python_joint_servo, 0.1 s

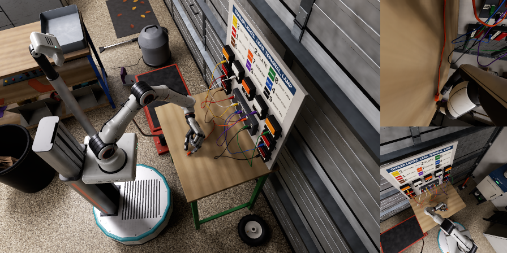R joints -37 52 94 -85 103 47, 508 90 28, -48 -72 -50, 83 -56 0, 9, tips 21 45 177, 22 89 178, 9 62 105, -14 57 94, -30 56 84. Torso joints 578. Base. Camera 557 -707 1564, -2 53 -85, 100 -5 -5
arm.servo_j([-0.640, 0.902, 1.639, -1.490, 1.804, 0.825])
arm.gripper.move(0.009)
arm.move_thumb(0.021, 0.045, 0.177)
arm.move_index(0.022, 0.089, 0.178)
arm.move_middle(0.009, 0.062, 0.105)
arm.move_ring(-0.014, 0.057, 0.094)
arm.move_little(-0.030, 0.056, 0.084)
torso.move(0.578)
base.move(0.000, 0.000, 0.000)

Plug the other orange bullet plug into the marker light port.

arm.servo_j([-0.641, 0.917, 1.634, -1.484, 1.793, 0.840])
arm.move_index(0.022, 0.088, 0.178)
arm.move_middle(0.009, 0.062, 0.106)
arm.move_little(-0.031, 0.056, 0.084)
